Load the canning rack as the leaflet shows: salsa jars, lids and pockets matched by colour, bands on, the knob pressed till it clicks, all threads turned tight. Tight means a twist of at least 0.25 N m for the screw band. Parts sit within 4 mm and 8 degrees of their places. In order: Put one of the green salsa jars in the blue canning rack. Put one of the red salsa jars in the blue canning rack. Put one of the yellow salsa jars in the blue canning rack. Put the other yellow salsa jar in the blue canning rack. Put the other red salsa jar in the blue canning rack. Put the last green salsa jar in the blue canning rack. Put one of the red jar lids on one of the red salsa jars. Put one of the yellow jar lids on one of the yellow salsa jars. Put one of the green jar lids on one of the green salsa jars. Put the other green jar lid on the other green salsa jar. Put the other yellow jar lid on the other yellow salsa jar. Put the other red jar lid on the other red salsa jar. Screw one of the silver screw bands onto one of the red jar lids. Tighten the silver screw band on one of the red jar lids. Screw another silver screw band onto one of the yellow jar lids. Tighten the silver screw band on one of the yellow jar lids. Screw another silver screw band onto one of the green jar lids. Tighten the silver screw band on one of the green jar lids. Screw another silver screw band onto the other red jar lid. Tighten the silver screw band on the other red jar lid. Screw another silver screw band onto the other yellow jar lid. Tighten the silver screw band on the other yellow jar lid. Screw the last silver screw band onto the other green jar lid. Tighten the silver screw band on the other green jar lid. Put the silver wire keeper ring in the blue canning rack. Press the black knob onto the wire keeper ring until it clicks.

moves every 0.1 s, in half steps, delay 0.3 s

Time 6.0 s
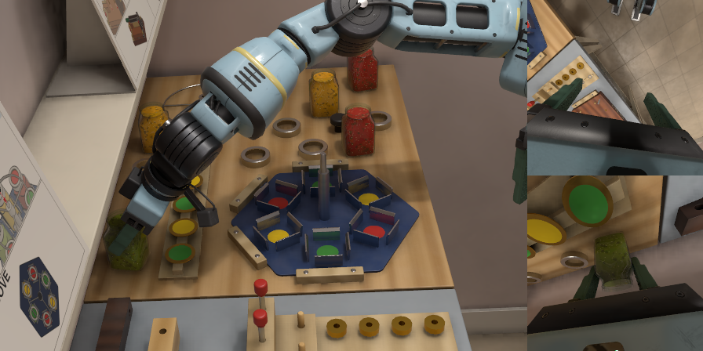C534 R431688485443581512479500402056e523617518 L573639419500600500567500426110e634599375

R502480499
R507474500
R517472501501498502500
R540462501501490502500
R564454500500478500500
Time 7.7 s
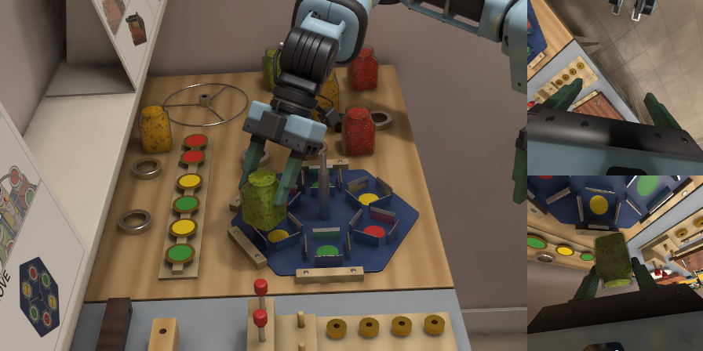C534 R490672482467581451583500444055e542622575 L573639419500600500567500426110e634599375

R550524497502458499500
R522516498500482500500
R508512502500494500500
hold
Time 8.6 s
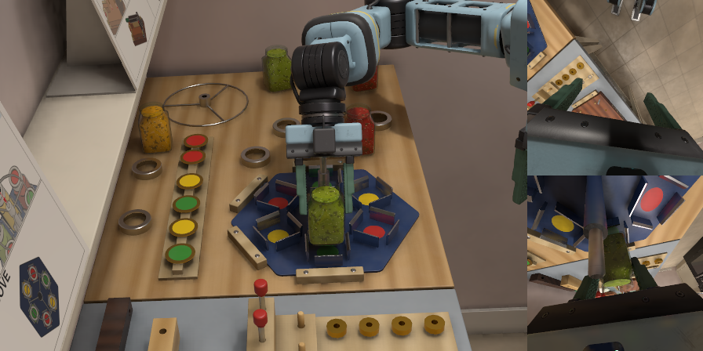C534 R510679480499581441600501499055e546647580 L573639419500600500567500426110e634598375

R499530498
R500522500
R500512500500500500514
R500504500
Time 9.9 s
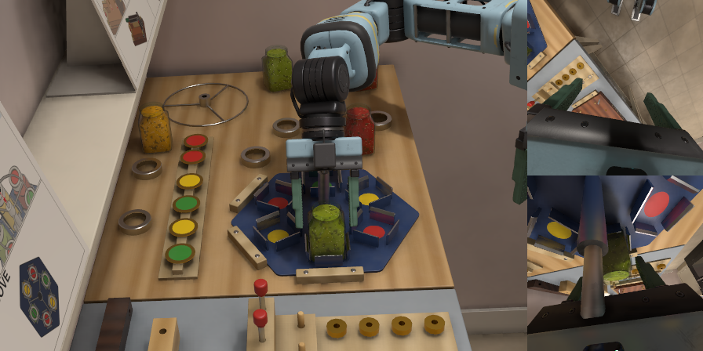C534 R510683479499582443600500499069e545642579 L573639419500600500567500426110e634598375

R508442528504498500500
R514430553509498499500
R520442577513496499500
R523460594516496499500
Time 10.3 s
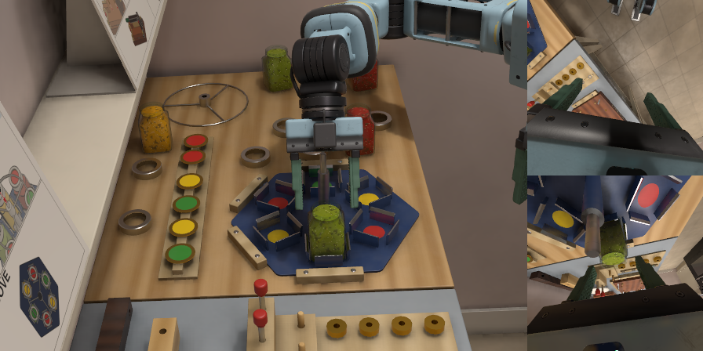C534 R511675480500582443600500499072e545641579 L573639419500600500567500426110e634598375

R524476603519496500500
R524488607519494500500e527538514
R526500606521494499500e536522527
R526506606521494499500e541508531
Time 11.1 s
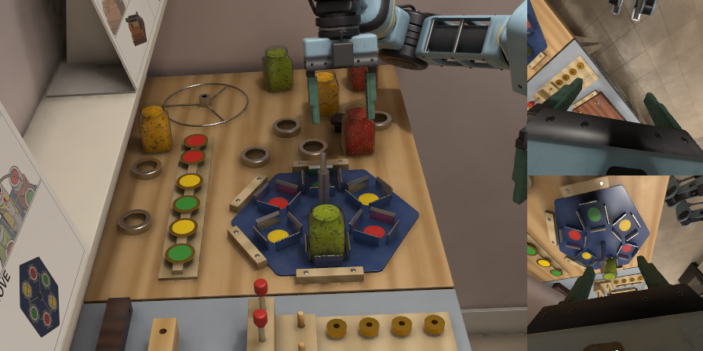C534 R520661519502593464600500505075e556659584 L573639419500600500567500426110e634599375

R521524591517496501500e575476545
R521532591516496499500e579480540
R519536583514496500500e578474534
R512534556510496501500e560474524
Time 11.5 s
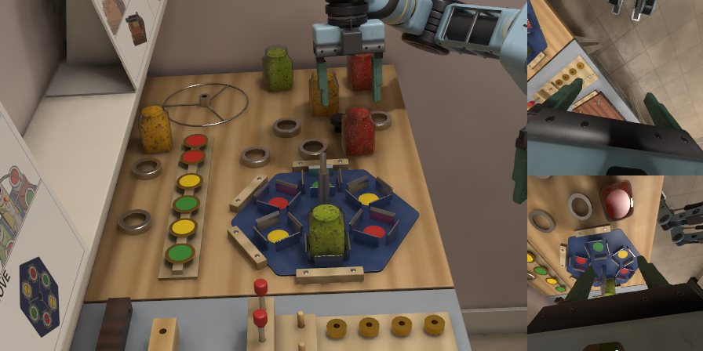C534 R525664538501597475600501508075e569656594 L573639419500600500567500426110e634599375

R506526529507498500500e538478516
R502514511e516486507
Re507496503
hold
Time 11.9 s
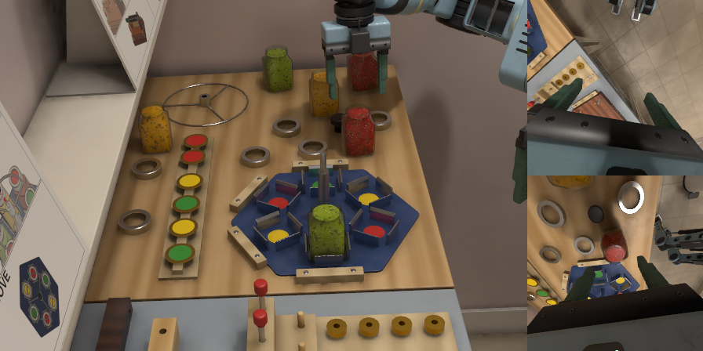C534 R529672555502599484599500511075e585651601 L573639419500600500567500426110e634598375

hold
R498518497500502500500e510492505
R499538494500504500500e516482507
R500558493500504500500e520490506
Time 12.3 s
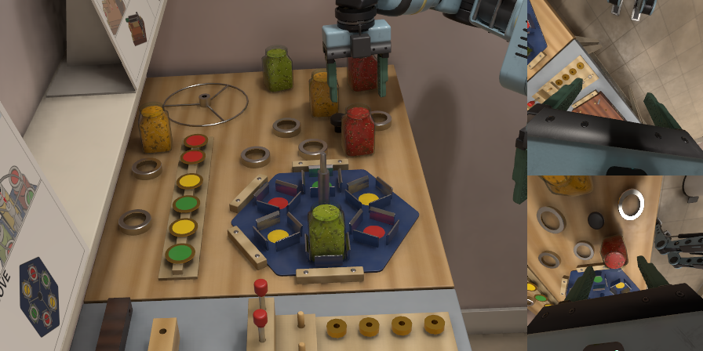C534 R529673556502599486599500511075e587649602 L573639419500600500567500426110e634598375

R499568491
R500552493
R500528496501500502470
hold
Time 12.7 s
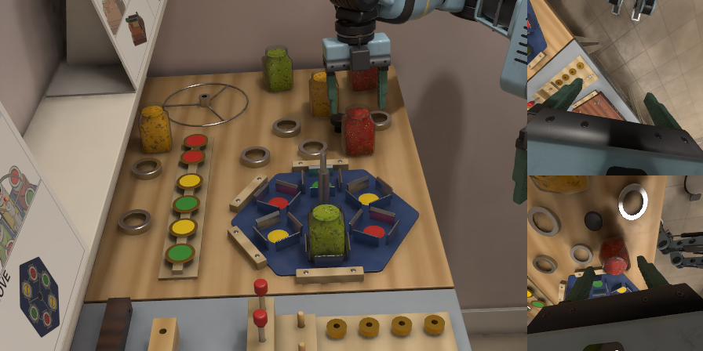C534 R529681555501599486600500509075e590647603 L573639419500600500567500426110e634598375

R500502500500500500500
hold
R500498500
R500490500
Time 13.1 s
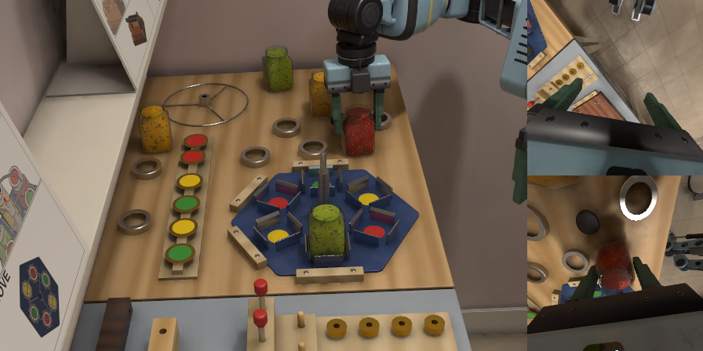C534 R529689554501599487600500508056e591648603 L573639419500600500567500426110e634598375

R500480500
R501474497
R502472487500496500500
R500468462500484500500
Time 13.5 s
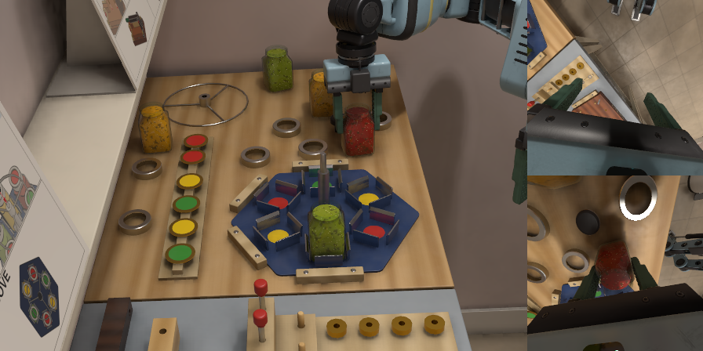C534 R529688554501599486600500508056e591648603 L573639419500600500567500426110e634598375

R502464435500470500500
R504466415500462500500
R504472404499460498500
R503480399499458498500
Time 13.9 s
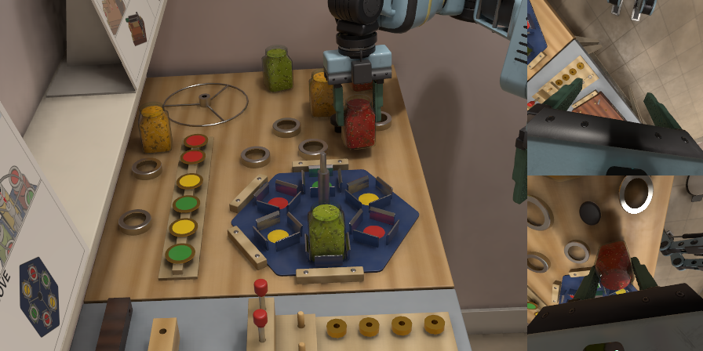C534 R529682550502599486599500514056e587647602 L573639419500600500567500426110e634598375

R503484399498456501500
R503488399498456501500
R505492398500456500500
R503496399500456500500
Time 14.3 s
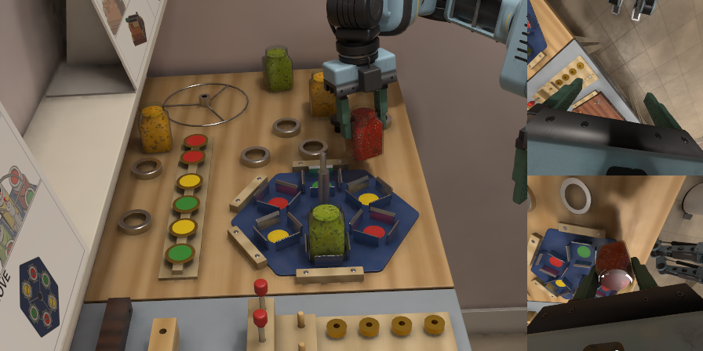C534 R529676530506599488590499543056e569642597 L573639419500600500567500426110e634598375

R503502402500458500500
R503510411498462501500
R502514428497468499500
R501516457499480498500
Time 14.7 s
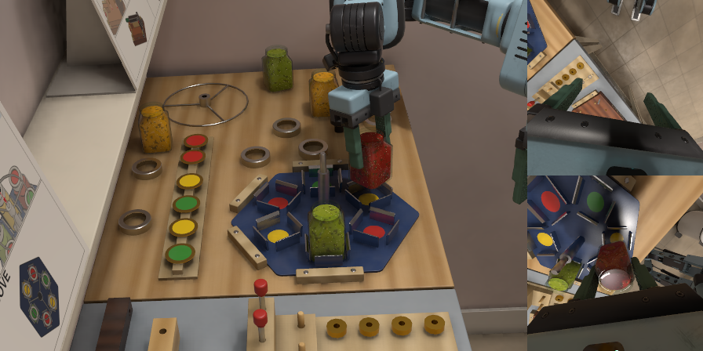C534 R530675508510599491570500571056e549635584 L573639419500600500567500426110e634598375

R500514481500492500500
hold
R500500500
hold
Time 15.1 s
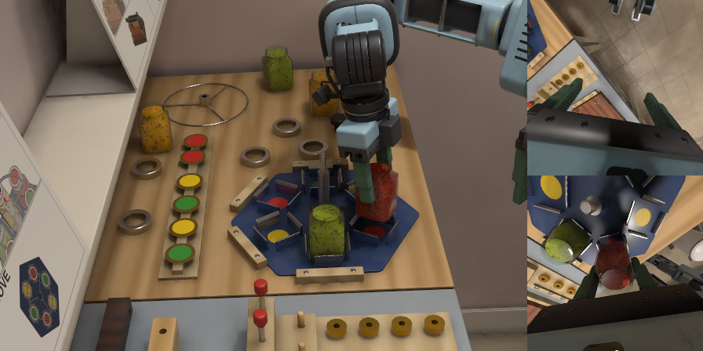C534 R530678492512599493551500586056e537630571 L573639419500600500567500426110e634598375

hold
R496510505
R494522509
R495532508
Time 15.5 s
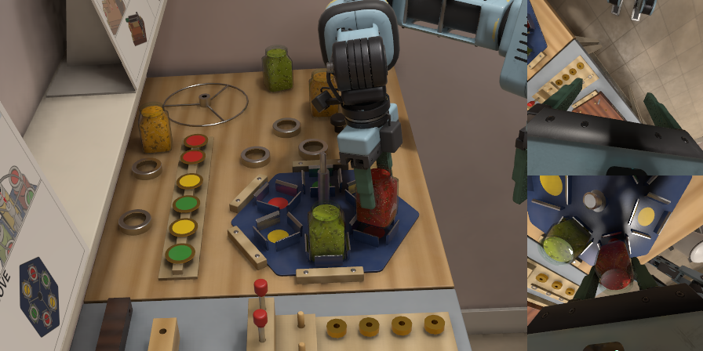C534 R530679491512599493551500586056e537630570 L573639419500600500567500426110e634598375

R499536503
R500526500
R500514500500500500514
hold
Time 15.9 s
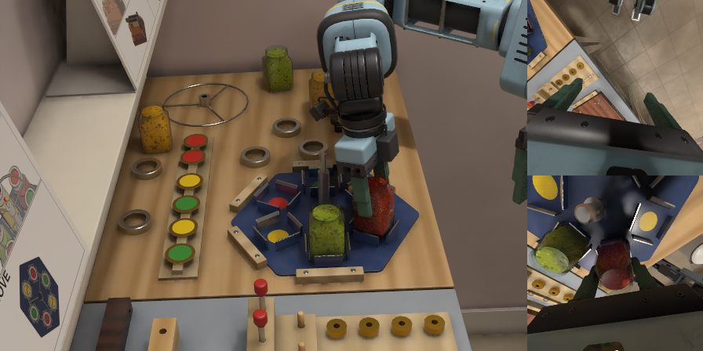C534 R529685492512599493551500586056e537631571 L573639419500600500567500426110e634598375

hold
R500500500
R500498500
R500482500
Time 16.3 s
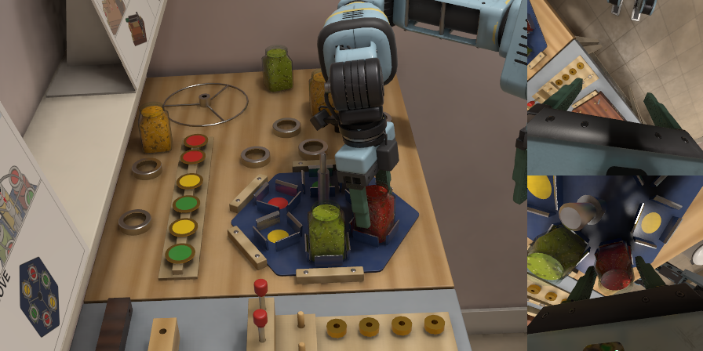C534 R529688492512599493551500586070e537631571 L573639419500600500567500426110e634598375

R500466500
R500464500
R501468502500502500500
R499466510500508500500
R497460525500518500506
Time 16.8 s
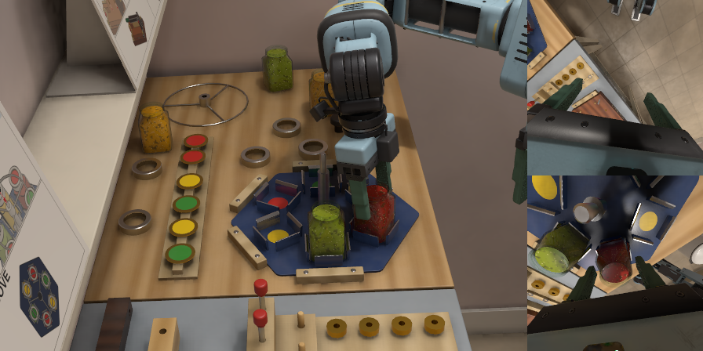C534 R529683492512599493551500586070e538631571 L573639419500600500567500426110e634598375

R493454554497540499500
R490456582496560498500
R490466598497572495500
R489476603498576497500e580544568
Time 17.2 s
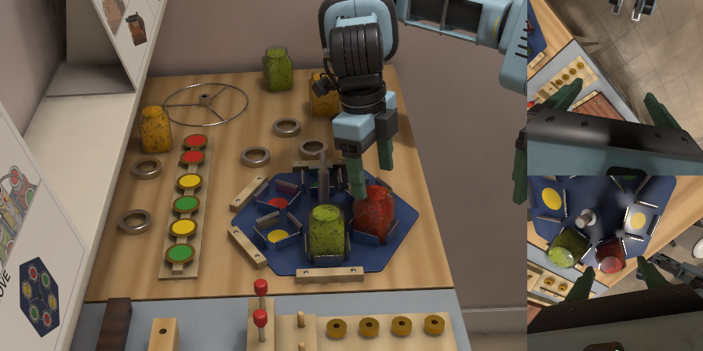C534 R529675496511599491560500580076e539630574 L573639419500600500567500426110e634598375

R487484604497578499500e584540559
R487488607496580498500e586542550
R488492606496578498500e586530543
R487494604496578500500e591514540
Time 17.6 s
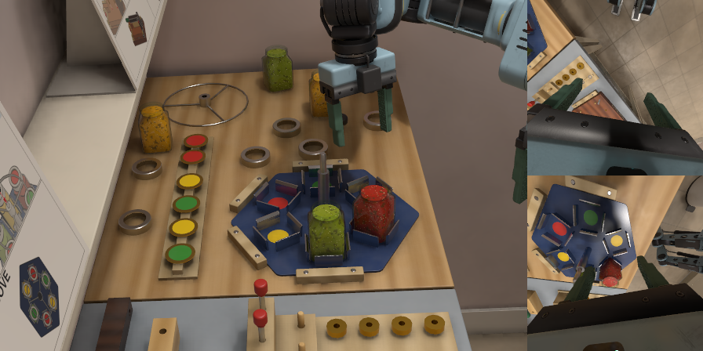C534 R527668518506598483593501536076e555639589 L573639419500600500567500426110e634598375

R487500607497580502500e588512532
R488502609497580502500e588498528
R488502609497580502500e578494520
R486504610497582502500e572502514
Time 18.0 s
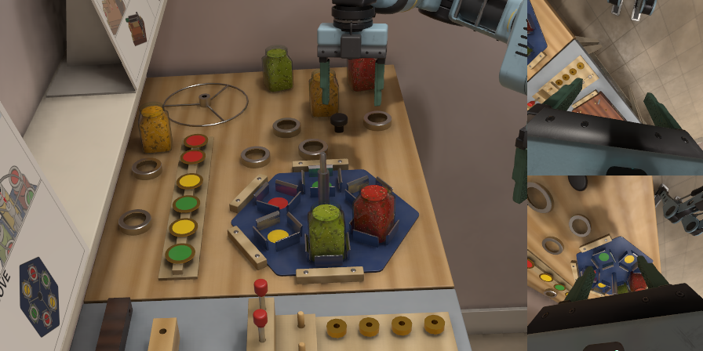C534 R524666542494598479597500475076e575646599 L573639419500600500567500426110e634598375

R486510610498582504500
R488514609499582503500
R487518604499578503500
R488522595500570504500
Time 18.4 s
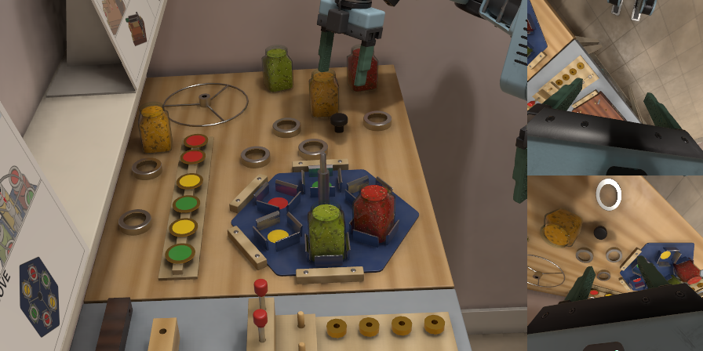C534 R522667566481597484563500423076e594646603 L573639419499600500567500426110e634599375

R492524566499550503500
R496520535501526502500
R497512514501510502500
hold
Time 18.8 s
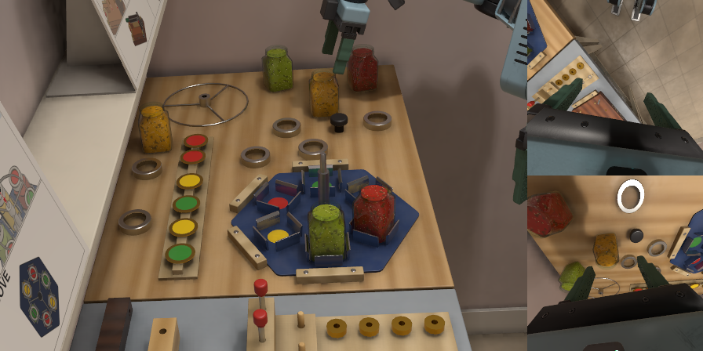C534 R520671588473596496513500401076e603648604 L573639419500600500567500426110e634599375

R502500499500500500500
hold
hold
hold
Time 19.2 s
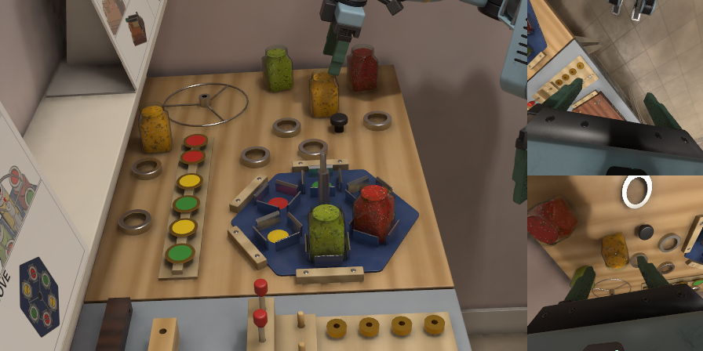C534 R519674591472596498505500400076e605649604 L573639419500600500567500426110e634599375

R494518499
R487538498
R482558497
R480566498
R486550500
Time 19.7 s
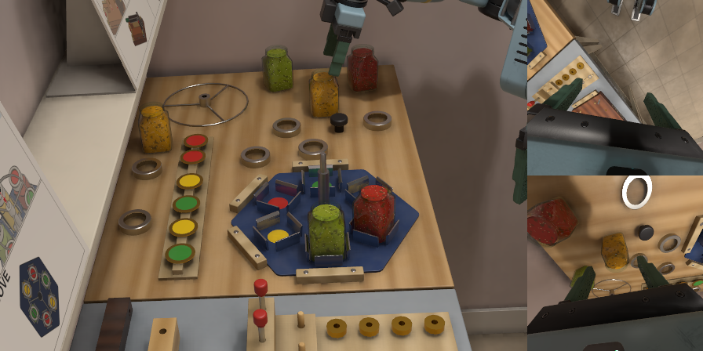C534 R519675591472596498505500400076e605649604 L573639419500600500567500426110e634598375

R493526500
R497510499
hold
R500500500
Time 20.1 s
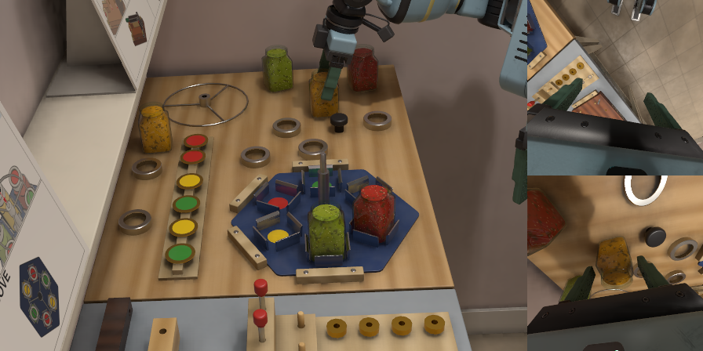C534 R515687590472596498505500400076e604653603 L573639419500600500567500426110e634599375

R500500500500500500470
hold
hold
hold
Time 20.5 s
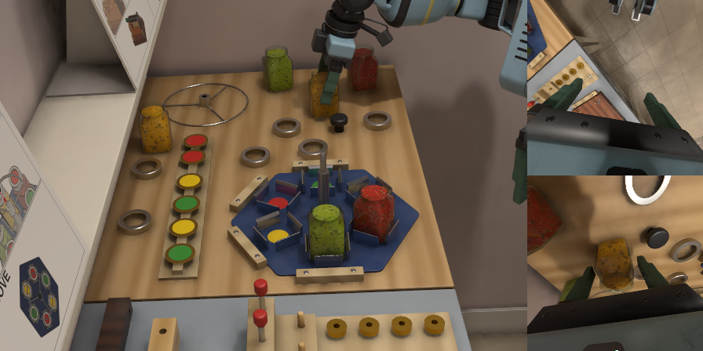C534 R515689590472596498505500400076e604653603 L573639419500600500567500426110e634598375

R500498500
R500490500
R500478500
R501472497
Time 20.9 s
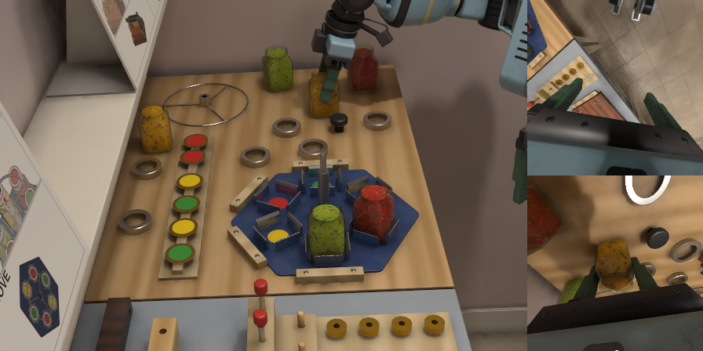C534 R515689590472596498505500400055e604653603 L573639419500600500567500426110e634599375

R500468488
R492458465500496500500
R485452438500492500500e461478501
R479456414500488500500e448476499
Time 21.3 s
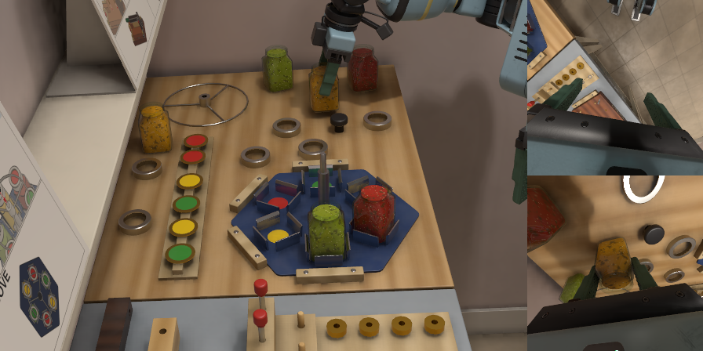C534 R515684590472596498505500400055e603652603 L573639419500600500567500426110e634598375

R476466402500486500500e441480496
R477478399500486500500
R477482399500486500500
R478488396500486500500
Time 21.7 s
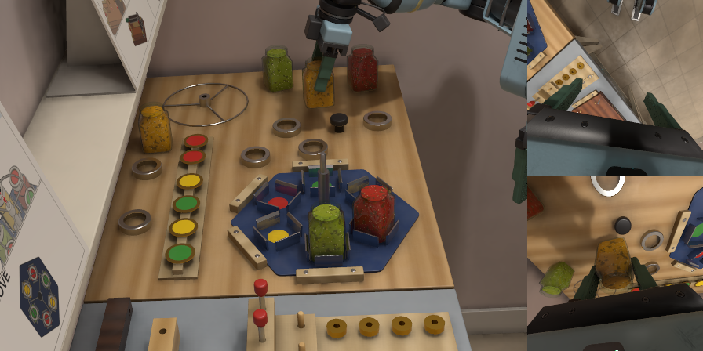C534 R511675575473596497512500401055e595648603 L573640419500600500567500426110e634598375

R477492394500486500500
R477494394498486501500
R477496394498486501500
R478498396500486500500
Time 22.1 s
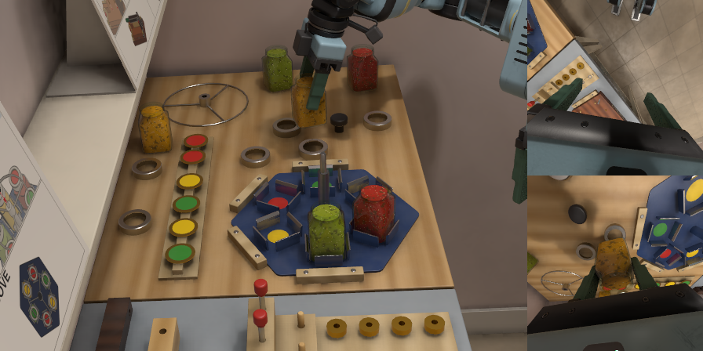C534 R506672552473596494522500403055e580644601 L573639419500600500567500426110e634599375

R476500397500486500500
R476502397498486501500
R477506394498486501500
R478510396500486500500
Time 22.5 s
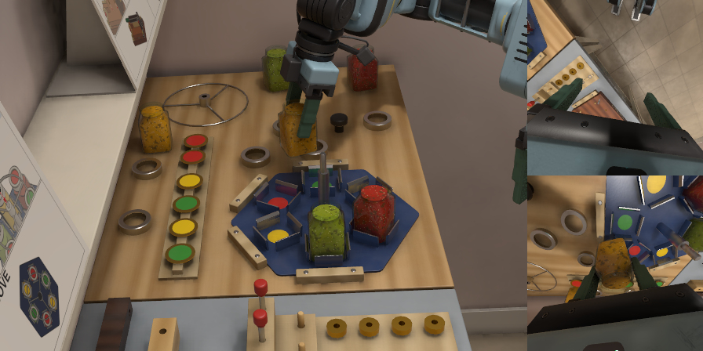C534 R500672529474596491533500406055e562640593 L573639419500600500567500426110e634599375

R477514399500486500500
R479518409500488500500
R484518425498490501500
R489516452498492501500
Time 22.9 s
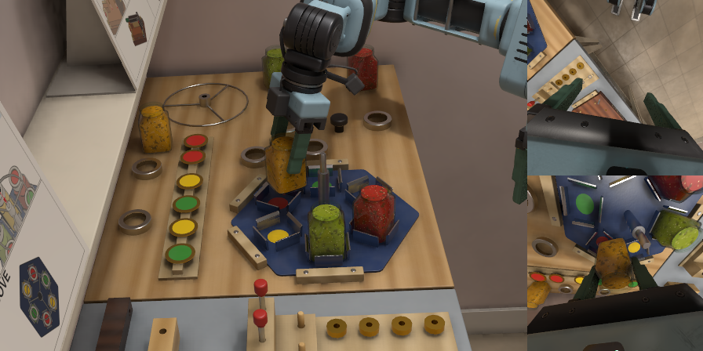C534 R494674506476596488543500410055e546634581 L573639419500600500567500426110e634599375

R496514482
R500508496
R500500500
hold
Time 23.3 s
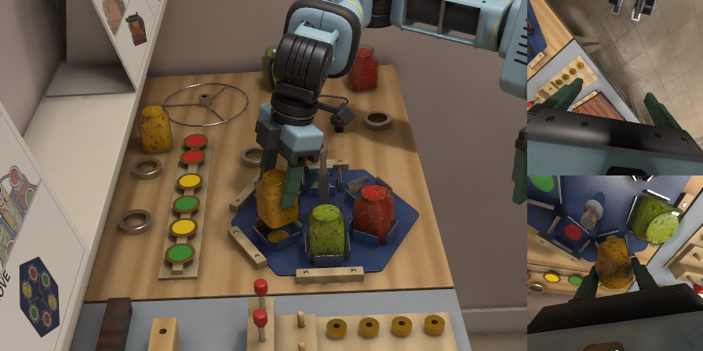C534 R491678492476596487549500413055e536630569 L573639419500600500567500426110e634599375

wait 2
R499510503
R497524507501500502500
R499532506
R501532502
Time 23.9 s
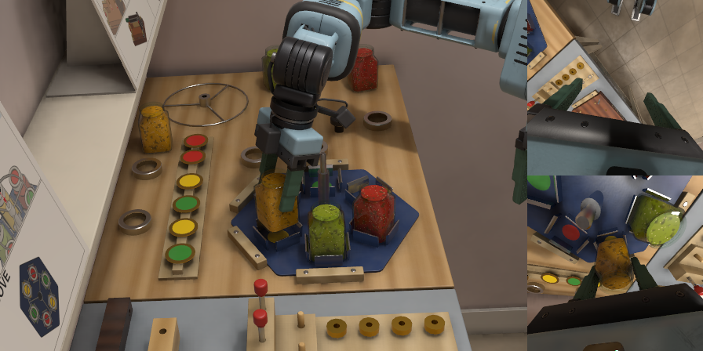C534 R491679492476596486549500413055e536630569 L573639419500600500567500426110e634599375

R500524500
R500514500500500500515
hold
hold
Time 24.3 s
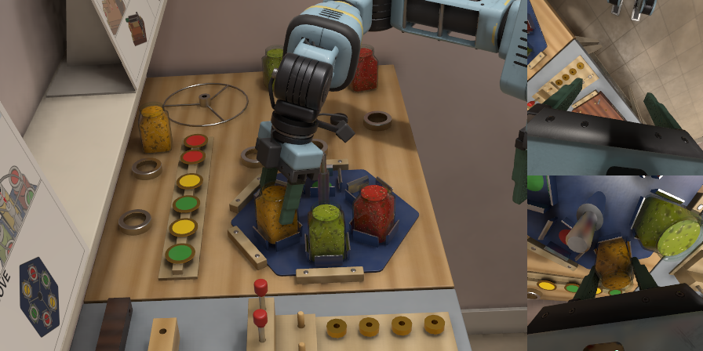C534 R491687493476596487549500413055e536631569 L573639419500600500567500426110e634599375

hold
R500498500
R500482500
R500466500
R500464500
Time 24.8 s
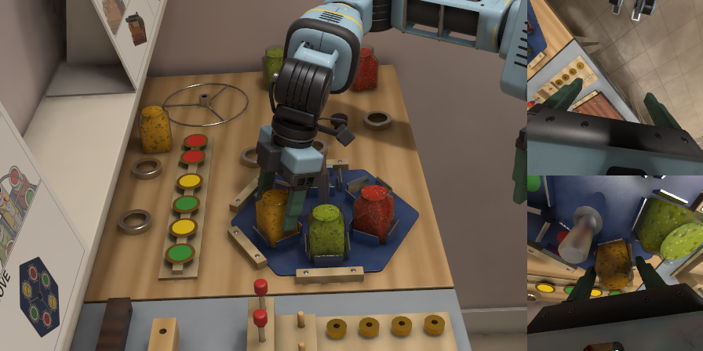C534 R490687493476596487549500413070e536631569 L573639419500600500567500426110e634599375

R499468503
R496464509500502500500
R489458521498504501506
R473454547496508505500
